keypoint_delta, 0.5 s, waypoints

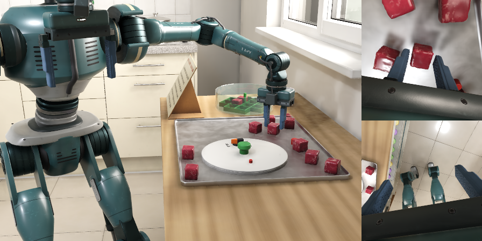R -193 165 790, 0 100 0, -83 0 -56, 110. L 302 455 1322, 0 100 0, 82 0 -58, 43. Base. Camera 492, -1 31 95, 100 2 0

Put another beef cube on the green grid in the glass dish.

R500500500 L499499500489500508512501492 B500500500
